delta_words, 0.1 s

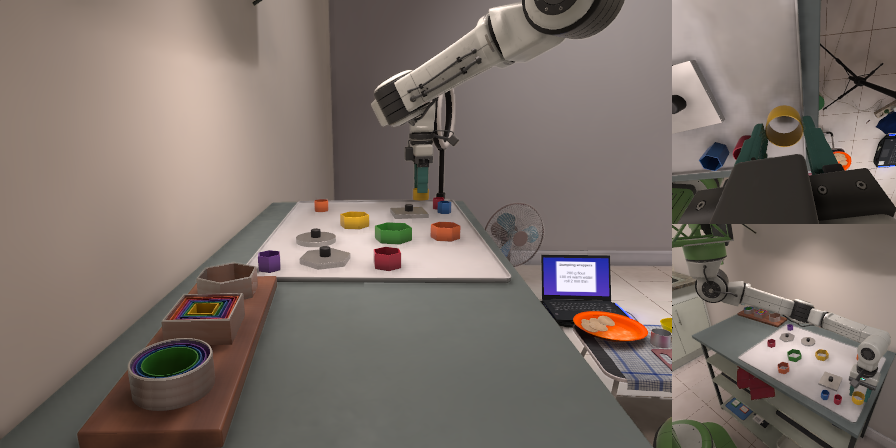R 237 236 1339, 0 100 0, 2 0 100, 46. Base. Camera 289, -1 25 97, 100 3 0

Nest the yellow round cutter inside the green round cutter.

R left 4 up 38 near 9 close 6 B500500500
